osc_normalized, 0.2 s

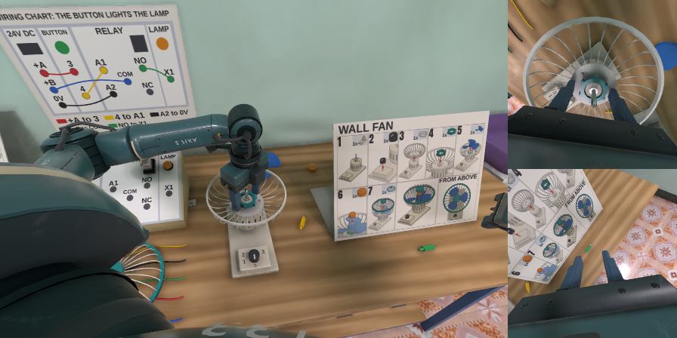R 519 -170 218, 61 -1 -79, -1 -100 0, 36. L 409 284 108, 0 1 -100, 99 -10 0, 62. Base. Head 34 41. Camera 99 48 545, 62 43 -66, 57 -82 0

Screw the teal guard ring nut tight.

[0.000, 0.000, 0.000, 0.000, 0.000, 0.000, 0.34, 0.000, 0.000, 0.000, 0.004, 0.002, 0.047, -0.13, 0.000, 0.000, 0.000, 0.000, 0.000]
